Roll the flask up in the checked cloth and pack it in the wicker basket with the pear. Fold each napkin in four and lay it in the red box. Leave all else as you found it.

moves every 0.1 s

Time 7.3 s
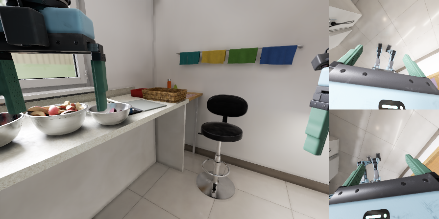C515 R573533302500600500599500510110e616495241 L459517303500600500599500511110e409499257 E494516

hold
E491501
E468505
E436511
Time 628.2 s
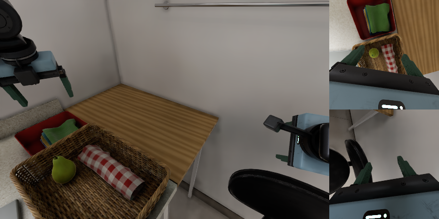C534 R579576318524571566524429567069e631527241 L416556341488597523589500545101e370535281 E510535

done
